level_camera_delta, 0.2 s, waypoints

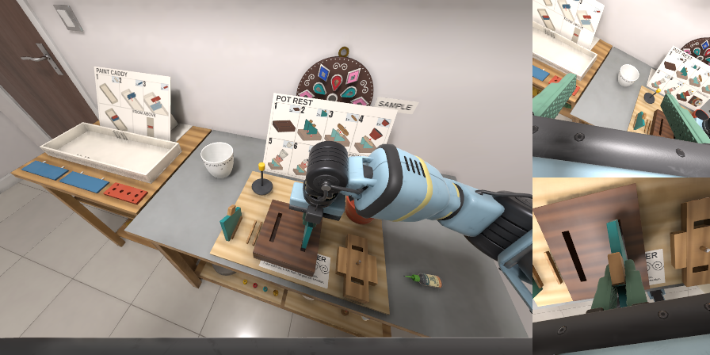R 113 449 267, 3 100 8, 96 0 -28, 12. L -359 70 184, 13 49 86, 99 -13 -8, 110. Base. Head 0 47. Camera 1345, 0 73 68, 100 0 0

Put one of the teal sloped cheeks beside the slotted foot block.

R500503499500500500488 L500500500 B500500500
